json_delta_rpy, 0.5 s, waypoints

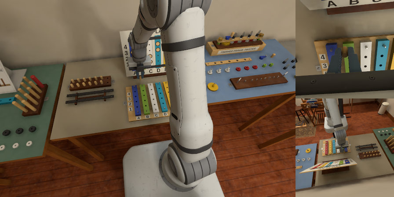R 535 91 83, 1 1 -100, -1 -100 -1, 13. Base. Camera -7 138 675, 55 -9 -83, -16 -99 0

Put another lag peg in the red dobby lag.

{"arm": {"position": {"x": -73.2, "y": -163.2, "z": -5.3}, "rotation": {"roll": -0.5, "pitch": 0.1, "yaw": 0.0}, "grip": 0.00}, "base": {"forward": -0.2, "left": 0.0, "turn_left": 0.0}}
